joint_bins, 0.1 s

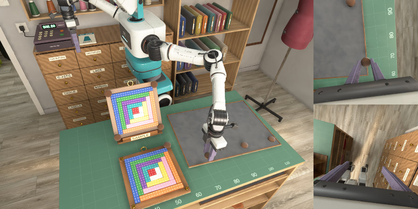R joints 125 30 -99 95 -59 96 -116, 424 -117 343, 0 0 -100, 0 -100 0, 128. L joints 80 130 -104 75 -78 71 -64, 2 743 73, 0 0 -100, 11 99 0, 36. Torso joints 394. Base. Camera 474 1168 939, -31 -67 -68, -91 42 0

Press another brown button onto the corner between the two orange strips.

128 128 128 128 128 128 128 255 127 116 131 118 130 130 130 0 128 128 128 128
